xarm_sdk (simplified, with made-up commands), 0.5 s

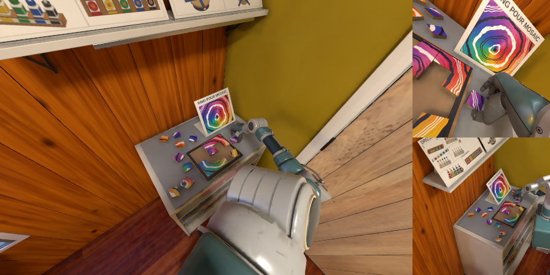R 293 -627 902, 2 -1 -100, 91 -42 2, 31, tips 15 15 124, 15 79 126, 7 43 74, -10 40 66, -21 39 60. Base. Head -53 49. Camera 97 -69 1557, 40 -52 -76, -80 -60 0
arm.set_servo_cartesian([293.1, -626.6, 901.5, 178.9, 0.2, 65.4])
arm.set_gripper_position(278)
arm.move_thumb(15.1, 14.6, 124.1)
arm.move_index(14.8, 78.9, 125.6)
arm.move_middle(6.6, 43.1, 73.8)
arm.move_ring(-9.6, 40.1, 66.2)
arm.move_little(-20.9, 38.8, 59.7)
base.move(0.0, 0.0, 0.0)
head.move(-52.9, 49.0)

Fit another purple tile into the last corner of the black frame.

arm.set_servo_cartesian([293.1, -627.0, 887.5, 179.1, 0.0, 65.1])
arm.move_thumb(14.4, 14.8, 124.1)
arm.move_index(14.9, 78.2, 124.9)
arm.move_middle(6.6, 43.1, 73.9)
arm.move_ring(-9.7, 40.2, 65.6)
arm.move_little(-20.7, 38.7, 59.7)
base.move(-0.2, 0.0, 0.0)
head.move(-52.9, 48.9)
